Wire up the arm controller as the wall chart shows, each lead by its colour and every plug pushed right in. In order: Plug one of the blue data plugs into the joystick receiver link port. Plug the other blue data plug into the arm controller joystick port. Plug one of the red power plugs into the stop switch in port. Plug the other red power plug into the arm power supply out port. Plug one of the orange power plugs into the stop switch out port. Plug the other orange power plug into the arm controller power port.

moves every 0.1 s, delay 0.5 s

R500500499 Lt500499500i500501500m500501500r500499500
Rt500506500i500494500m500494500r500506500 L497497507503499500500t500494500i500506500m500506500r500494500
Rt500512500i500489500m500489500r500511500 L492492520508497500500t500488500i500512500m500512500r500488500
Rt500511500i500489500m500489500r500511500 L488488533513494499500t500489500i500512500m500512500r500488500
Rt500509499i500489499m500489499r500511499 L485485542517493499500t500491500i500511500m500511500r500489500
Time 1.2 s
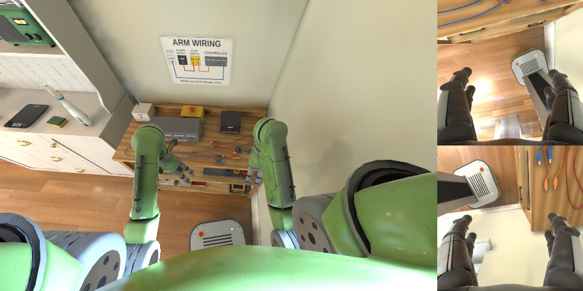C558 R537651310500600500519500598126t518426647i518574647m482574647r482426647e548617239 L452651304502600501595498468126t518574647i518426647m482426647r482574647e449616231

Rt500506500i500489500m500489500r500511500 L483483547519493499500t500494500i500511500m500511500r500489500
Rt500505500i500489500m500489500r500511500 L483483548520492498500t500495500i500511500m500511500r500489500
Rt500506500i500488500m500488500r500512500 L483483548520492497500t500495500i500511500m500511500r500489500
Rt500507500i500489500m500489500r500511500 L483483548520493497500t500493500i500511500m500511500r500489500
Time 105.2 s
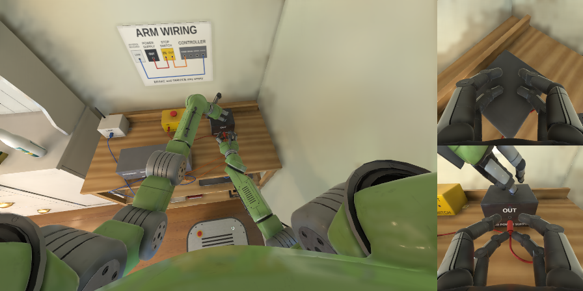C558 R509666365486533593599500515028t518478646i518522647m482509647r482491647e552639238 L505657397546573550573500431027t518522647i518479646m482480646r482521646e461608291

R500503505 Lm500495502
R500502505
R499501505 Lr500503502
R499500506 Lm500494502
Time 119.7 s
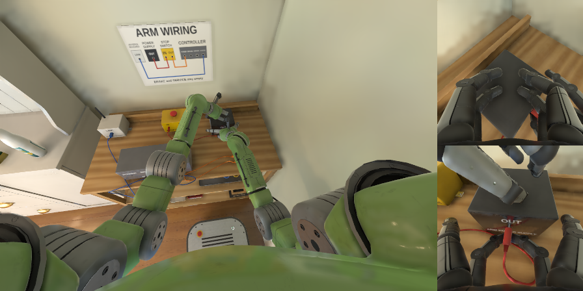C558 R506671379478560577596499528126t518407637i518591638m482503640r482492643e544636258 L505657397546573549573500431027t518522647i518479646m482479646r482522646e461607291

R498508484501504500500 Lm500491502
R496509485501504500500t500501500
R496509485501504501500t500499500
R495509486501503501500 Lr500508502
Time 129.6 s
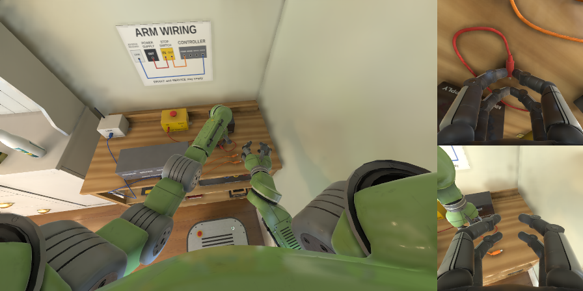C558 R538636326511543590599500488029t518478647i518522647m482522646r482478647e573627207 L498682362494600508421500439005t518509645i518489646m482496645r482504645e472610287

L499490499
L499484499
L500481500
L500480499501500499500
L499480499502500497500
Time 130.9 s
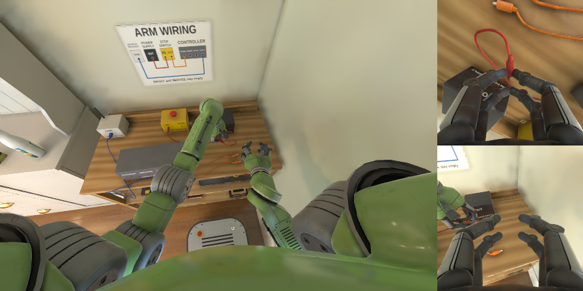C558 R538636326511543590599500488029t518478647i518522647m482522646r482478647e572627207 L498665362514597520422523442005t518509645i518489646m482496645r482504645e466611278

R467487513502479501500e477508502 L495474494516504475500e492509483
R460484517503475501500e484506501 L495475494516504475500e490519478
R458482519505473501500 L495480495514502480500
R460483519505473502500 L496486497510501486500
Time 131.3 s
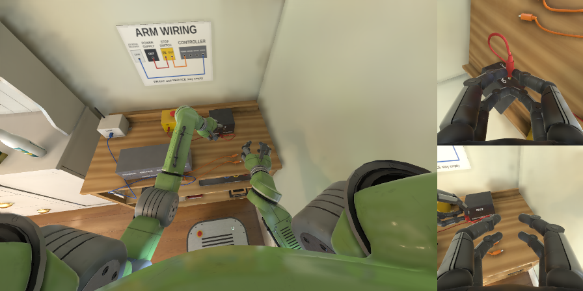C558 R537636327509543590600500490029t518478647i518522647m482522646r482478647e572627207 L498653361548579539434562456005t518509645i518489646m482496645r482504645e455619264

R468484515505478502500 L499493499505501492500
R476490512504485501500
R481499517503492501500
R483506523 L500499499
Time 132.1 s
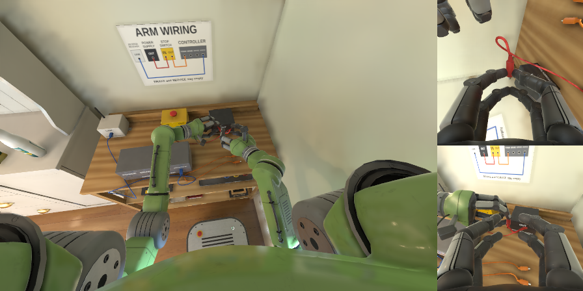C558 R510626339458534584590500544029t518477647i518522647m482522646r482478647e555632217 L496638359576537553467593482005t518509645i518489646m482496645r482504645e449628250

hold
R500500499
hold
hold
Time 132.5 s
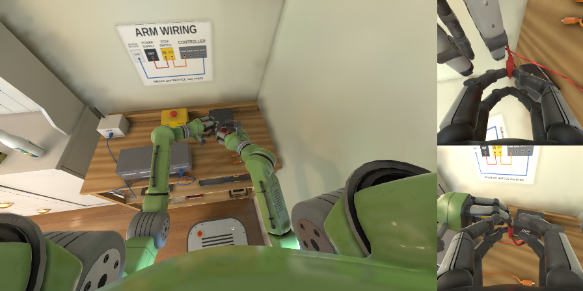C558 R505628347456533584589500547029t518477647i518522647m482522646r482478647e553635225 L496638359577537553467593482005t518509645i518489646m482496645r482504645e449628249

R497504501499504499500
R495508503498508499500
R496510504498506499500
R497510504
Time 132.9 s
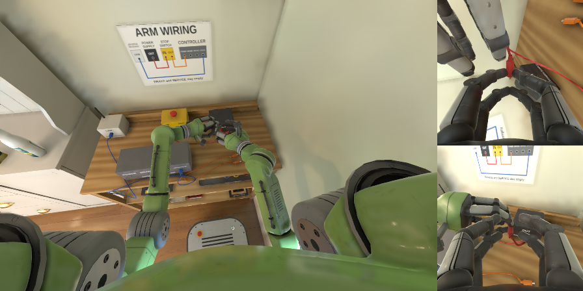C558 R505628347456533584588500547029t518477647i518522647m482522646r482478647e553636225 L496638359577537553467593482005t518509645i518489646m482496645r482504645e449628250

R498508504
R499505502
R500502500
hold
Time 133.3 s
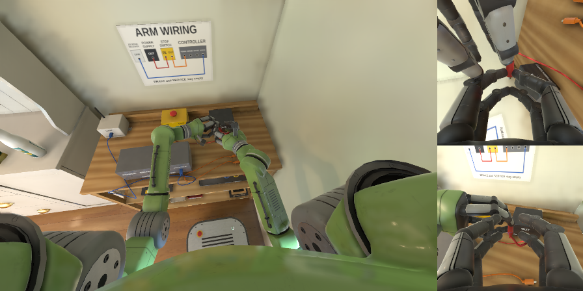C558 R503631348462535586591500541029t518478647i518522647m482522646r482478647e554636227 L496638359576537553467593482005t518509645i518489646m482496645r482504645e449628250

Rt500501500 Lt501467478i499548461
hold
hold
hold
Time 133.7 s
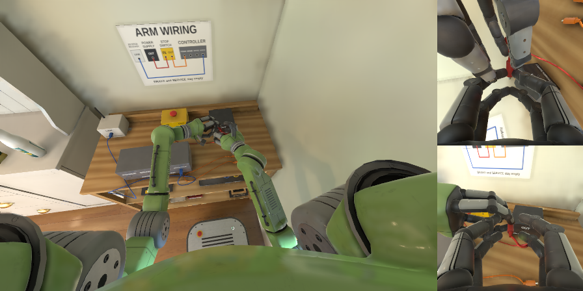C558 R503634349463535586592500540029t518477647i518522647m482522646r482478647e554636228 L496638359577537553467593482005t518509645i518489646m482496645r482504645e449628250

hold
R501499499
hold
hold
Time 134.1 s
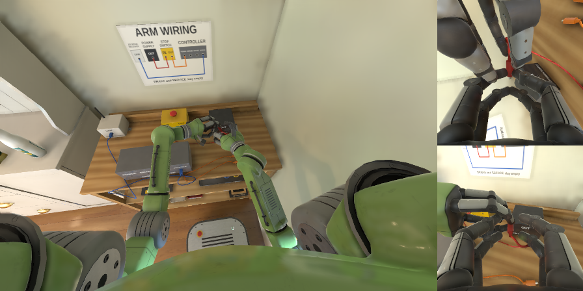C558 R503634349463535586592500540029t518478647i518522647m482522646r482478647e554636228 L496638359577537553467593482005t519509645i518489646m482496645r482504645e449628250

hold
hold
hold
hold
hold
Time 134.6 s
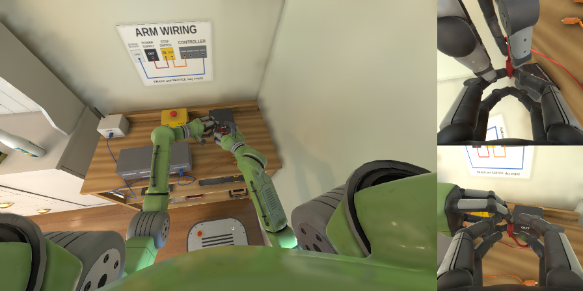C558 R503634349463535586592500540029t518478647i518522647m482522646r482478647e554636228 L496638359576537553467593482005t519509645i518489646m482496645r482504645e449628250

hold
Rt500500499
hold
hold
Rt500501500
hold
hold
hold
hold
hold
hold
hold
hold
hold
Rt500501501
hold
hold
Rt500501500
hold
Rt500501499
hold
hold
hold
hold
hold
hold
Rt501500500
hold
hold
Rt499500500
Rt499500500
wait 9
Lt499467478i501548460
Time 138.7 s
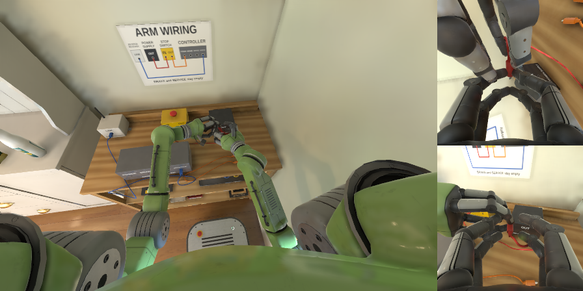C558 R503634349463535586592500540029t518478647i518522647m482522646r482478647e554636228 L496638359577537553467593482005t519509645i518489646m482496645r482504645e449628250

Rt501500499 Li501548460
Li501548460
Li501548460
Rt500501500 Li501548460
Li501548460
Li501548460
Rt500501501 Li501548460
Li501548460
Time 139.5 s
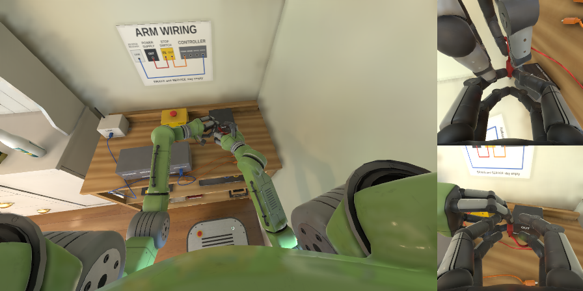C558 R503634349463535586592500540029t519477646i518522647m482522646r482478647e554636228 L496638359577537553467593482005t518509645i518489646m482496645r482504645e449628250

Li501548460
hold
hold
hold
Rt499500499
hold
hold
hold
hold
hold
Rt501500500
hold
hold
Rt500500501
hold
hold
hold
hold
hold
Rt500501499
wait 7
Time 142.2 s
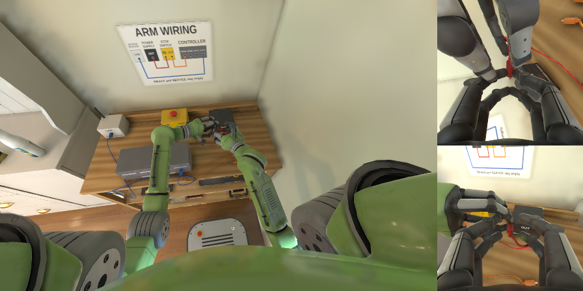C558 R503634349463535586592500540028t518478646i518522647m482522646r482478647e554636228 L496638359577537553467593482005t518509645i518489646m482496645r482504645e449628250

hold
hold
hold
Rt500500501
hold
hold
hold
hold
Rt500500499
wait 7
Rt501500500
hold
Lt501468479
hold
hold
Rt499500500
hold
Rm500494500r500504500
Rm500496501r500504501
Rm500496501r500504501
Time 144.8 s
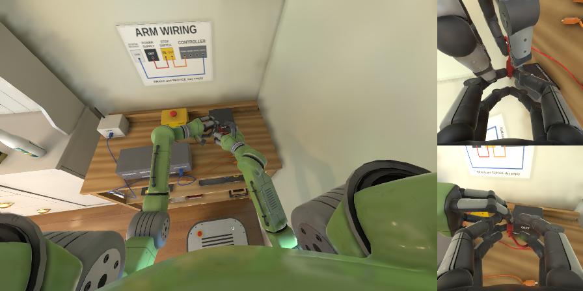C558 R503634349463535586592500540029t519478646i518522647m482522646r482478647e554636228 L496638359577537553467593482005t518509645i518489646m482496645r482504645e449628250

Rm500496501r500504501
Rm500495500r500505500
Rm500494500r500506500
Rm500493499r500507499
Rm500493499r500507499
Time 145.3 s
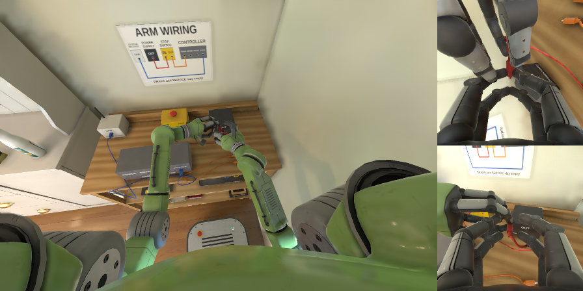C558 R503634349463535586592500540029t518477646i518522647m482519647r482480647e554636228 L496638359577537553467593482005t518509645i518489646m482496645r482504645e449628250

hold
Rr500505499
Rr500507498
Rr500509497
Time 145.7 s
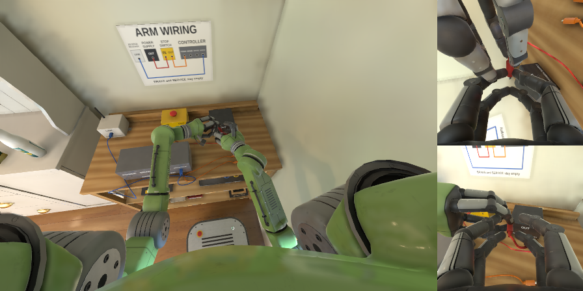C558 R503634349463535586592500540029t518477646i518522647m482515648r482485648e554636228 L496638359577537553467593482005t518509645i518489646m482496645r482504645e449628250

Rr500509496
Rr500510496 Lt500472483i500543468m500538470r500462469
Lt500487494i500521490m500518490r500482490
Rr500510496 Lt500501500i500500501m500500501r500500501
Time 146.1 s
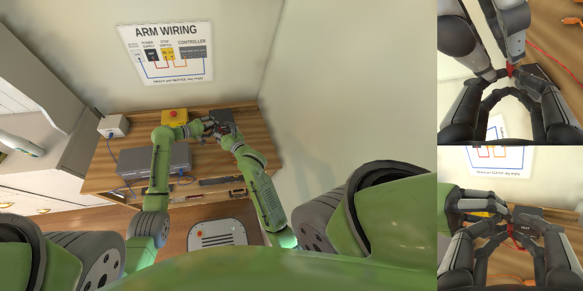C558 R503634349463535586592500540029t518478646i518522647m482511647r482489648e554636228 L496638359577537553467593482005t518509645i518489646m482496645r482504645e449628250

Lt500501500i500499500m500499500r500501500
Rm500493498 Lt500501500i500499500m500499500r500501500
Rm500491497 Lt500501499i500499499m500499499r500501499
Rr500508496 Lt500504499i500497499m500496499r500504499
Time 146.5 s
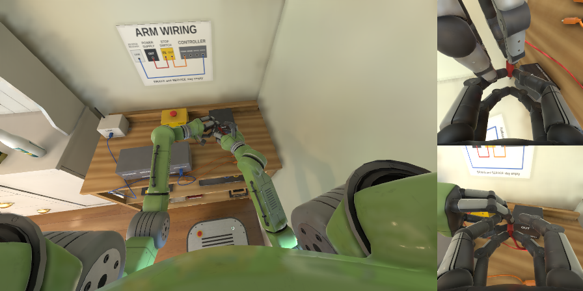C558 R503634349463535586592500540029t518478646i518522647m482511647r482491647e554636228 L496638359577537553467593482005t518510645i518489646m482495645r482504645e449628250

Rm500490496r500507497 Lt500509500i500491499m500488500r500513500
Li500492500m500488501r500513501
Rm500490496 Lt500505501m500490501
Li500499501m500495501
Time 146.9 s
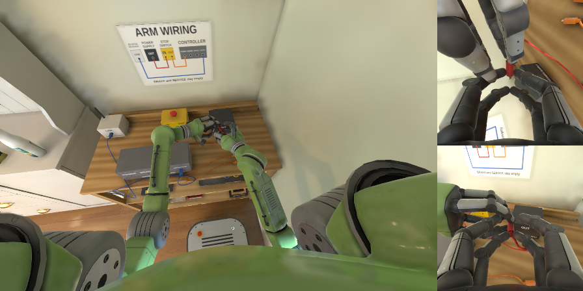C558 R503634349463535586592500540029t518478646i518522647m482512648r482492647e554636228 L496638359577537553467593482010t518512646i518486647m482493646r482507646e449628250

L494497496
R500500499 L485493493r500501500
R502509503501503500500 L472486492m500499500
R505522508501506500500 L462479492r500501500
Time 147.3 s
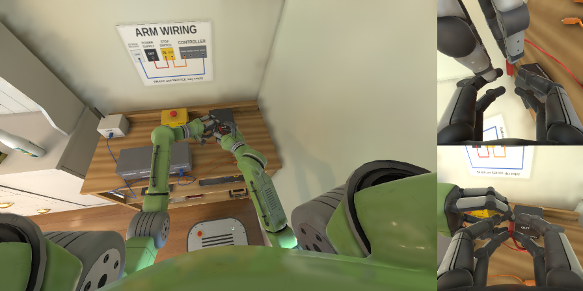C558 R503634349463535586592500540029t518478646i518522647m482510647r482491647e554636228 L496638359577537553467593482025t518520646i518479646m482483646r482518646e449628250

R508535514501509501500 L468477493
R510543518501511501500 L482480495499500500500
R510546519502511500500 L497486505493497498500
R509546519502511500500 L507494517485493495500
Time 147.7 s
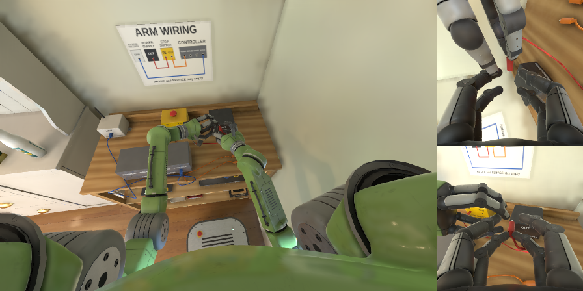C558 R503634350463535586592500540029t518478646i518522647m482510647r482491647e554636228 L492637357576537553467593482026t518521646i518479647m482479646r482521646e448628248

R505539517501509500500 L513502524479489493500
R501527514501506500500 L515507526476486492500
R499516508 L516509526475483492500
R499508503500501500500 L516511525475482492500
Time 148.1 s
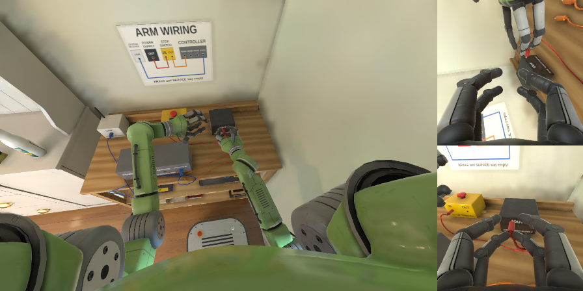C558 R507650357475534591596500527029t518477646i518522647m482510647r482491647e554639230 L481628355576537553468593481026t518521646i518479647m482479646r482521646e446626249

R500503501 L516511524476482492500
L517511524477481492500
L517512525477480492500
R500499499 L516513525477479491500
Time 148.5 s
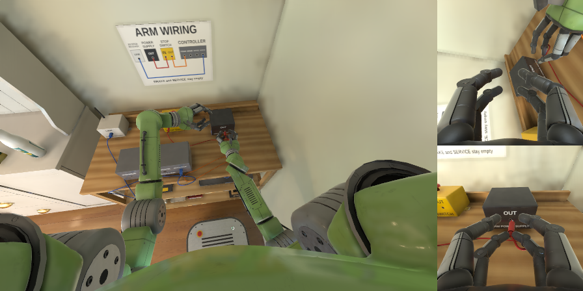C558 R509665364485532593599500516029t518477646i518522647m482510647r482491647e552643235 L486630365572546552484584448026t518521646i518479647m482479646r482521646e447621257

L516512525478478492500
L516513524479478492500
L516513524480477492500
L515515523480476492500
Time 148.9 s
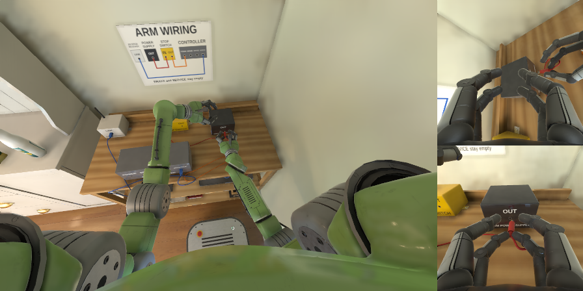C558 R509666365485532594599500516029t518477646i518522647m482510647r482491647e552644236 L493635377564557552510560421026t518521646i518479647m482479646r482521646e450616267

L514519520481476493500
Re500499501 L511523516482476493500e513493521
L507521509488483495500e509500513
L502517502e504505505
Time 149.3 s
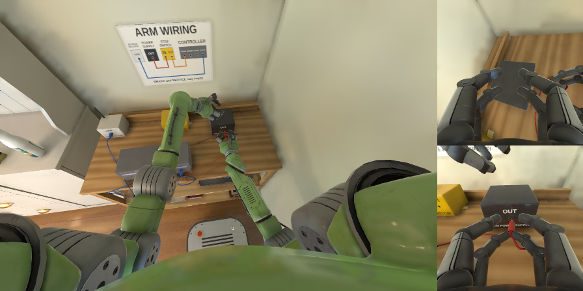C558 R509666364485532593599500516029t518477646i518522647m482510647r482491647e552644236 L499641387556566550542529414026t518521646i518479647m482479646r482521646e454609278

L500515498
L499512498
L499510499
L499510499
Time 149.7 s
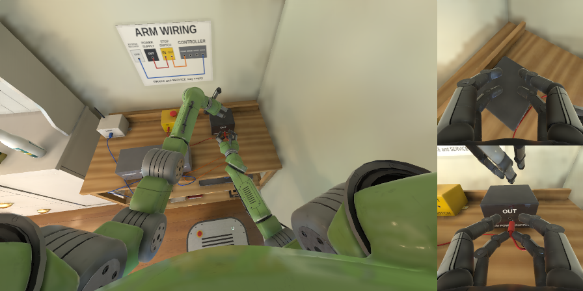C558 R509666364485532593599500516029t518477646i518522647m482510647r482491647e551643236 L504650396547574548571501429026t518521646i518479647m482479646r482521646e460603289

L500509499
L500512498m500499501
L500515498r500500501
L500517499
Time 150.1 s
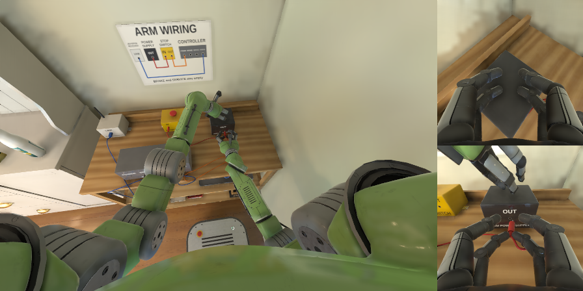C558 R509666364485532594599500516029t518477646i518522647m482510647r482491647e552643236 L505656396546574548573499431026t518521646i518479647m482479646r482521646e461605290

L500518499
Lm500498502
Lr500499502
L500518498
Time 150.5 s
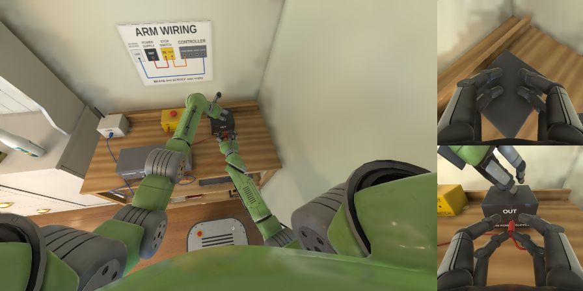C558 R509666365485532594599500516029t518477646i518522647m482510647r482491647e552643237 L505657397546574549573500432026t518521646i518479647m482479646r482522646e461605291

Lm500497502
Lm500497502
hold
R500501502 Lm500497502
R500502504
Lm500496502r500499502
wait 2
R499505506500497500500 Lm500496502
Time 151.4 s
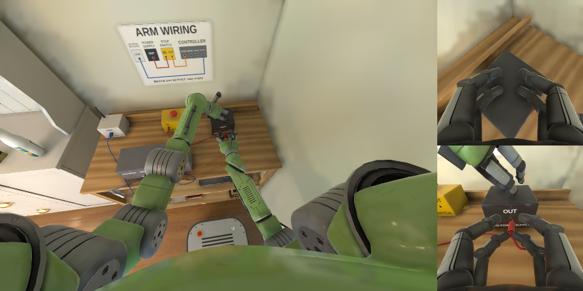C558 R509665365485532594599500516029t518477646i518522647m482510647r482491647e552643238 L505656398546573550573500432026t518521646i518479647m482479646r482522646e461605292

R499508510500494500500
R499508512500493500500
R500507511500493500500 Lr500500502
R500505509
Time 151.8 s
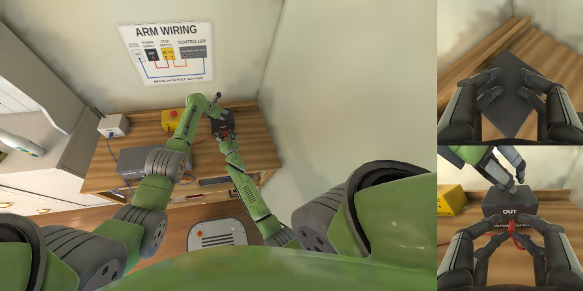C558 R509666366485532594599500516029t518477646i518522647m482510647r482491647e551644238 L505656398546573549573500432026t518521646i518479647m482479646r482521646e461605292

R500504507 Lm500495503
R499502506
R499502505 Lm500495502r500501501
R500501505
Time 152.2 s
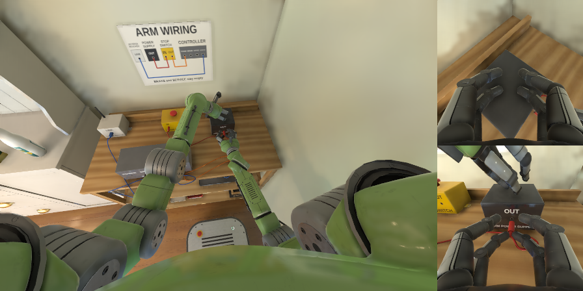C558 R508668369478532592597499524029t518477646i518522647m482510647r482491647e550643240 L505656398547573549573500432026t518521646i518479647m482479646r482521647e461605292

R500501506
hold
Lm500494502
hold
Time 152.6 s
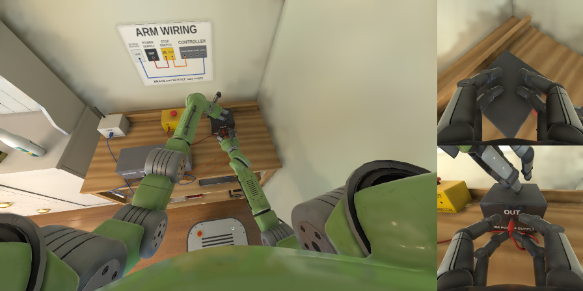C558 R508669371476532592597500526029t518477646i518522647m482510647r482491647e549643242 L505656398546573549573500432026t518521646i518479647m482479647r482521647e461605292

hold
R499500505
R498500506
R499499506
R500499507501500501500m500498500r500502499 L500519498r500502502
Rm500497500r500503499
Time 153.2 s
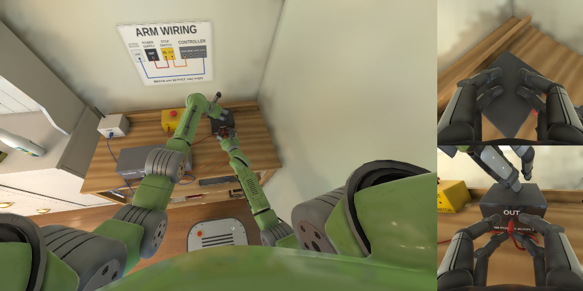C558 R508669372476532592597500526029t518477646i518522647m482510647r482491647e549643243 L505656398546573550573500432026t518521646i518479647m482479646r482521646e461605292

R499500507m500496500r500505499
R498501507m500495500r500507498
R498501508
Rm500497500 Lm500495502r500504502
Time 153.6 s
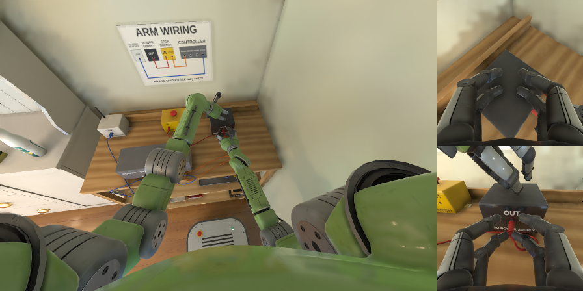C558 R508669372476532592597500526029t518477646i518522647m482509646r482491647e548643243 L504656398546573550573500432026t518521646i518479647m482479646r482521646e461606292

hold
hold
R497499508 Lr500505502
R497499510 L500520498
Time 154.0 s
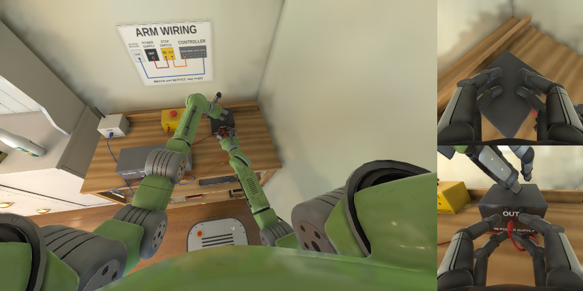C558 R508669373476532592597500526029t518477646i518522647m482508646r482489647e548643244 L505656398546573550573500432026t518521646i518479647m482478647r482520646e460606292

R497498511
R498497511 Lr500506502
R498498512r500505498 L499520498m500496502
R497499513r500508498 L499521498r500507502
R497500511
